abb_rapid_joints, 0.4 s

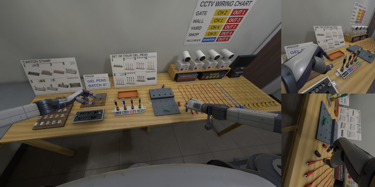R joints 58 86 -99 110 1 -9 26, 473 -422 58, 51 -32 -80, 53 85 0, 14, tips 15 26 125, 15 67 126, 6 43 74, -10 40 66, -21 39 59. L joints 93 71 -127 100 21 23 99, 533 249 175, 3 -73 -68, -92 24 -30, 10, tips 15 -29 124, 15 -64 125, 7 -44 74, -10 -40 66, -21 -39 60. Torso joints 727. Base. Head -7 49. Camera 128 -9 656, 66 -8 -75, -12 -99 0
T_ROB_R: MoveAbsJ [57.9,86.4,-99.1,110.0,0.6,-9.1,26.1], vmax, fine, tool0;
T_ROB_R: g_MoveTo 14.3;
T_ROB_R: Set_thumb [15.3,26.0,124.6];
T_ROB_R: Set_index [14.8,67.3,125.6];
T_ROB_R: Set_middle [6.2,43.5,74.1];
T_ROB_R: Set_ring [-9.8,40.1,66.5];
T_ROB_R: Set_little [-20.7,39.5,59.3];
T_ROB_L: MoveAbsJ [93.4,71.1,-126.8,99.7,21.1,22.8,99.4], vmax, fine, tool0;
T_ROB_L: g_MoveTo 10.0;
T_ROB_L: Set_thumb [15.2,-29.0,124.0];
T_ROB_L: Set_index [15.4,-64.3,124.9];
T_ROB_L: Set_middle [6.5,-43.7,74.1];
T_ROB_L: Set_ring [-9.9,-40.1,66.0];
T_ROB_L: Set_little [-21.0,-39.0,59.5];
Set_torso [727.3];
Set_base [0.0,0.0,0.0];
Set_head [-6.9,48.7];

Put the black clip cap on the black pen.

T_ROB_R: MoveAbsJ [45.2,83.3,-89.7,106.5,-21.3,-9.4,46.2], vmax, fine, tool0;
T_ROB_R: g_MoveTo 14.2;
T_ROB_R: Set_thumb [15.4,25.9,124.2];
T_ROB_R: Set_index [14.6,66.9,125.6];
T_ROB_R: Set_middle [6.1,43.9,73.3];
T_ROB_R: Set_ring [-9.9,40.0,66.0];
T_ROB_R: Set_little [-20.4,39.4,59.3];
T_ROB_L: g_MoveTo 10.2;
T_ROB_L: Set_thumb [15.2,-28.5,124.0];
T_ROB_L: Set_index [15.3,-64.4,124.8];
T_ROB_L: Set_middle [6.4,-43.6,73.4];
T_ROB_L: Set_little [-20.7,-39.0,59.6];
Set_base [0.0,-0.1,0.0];
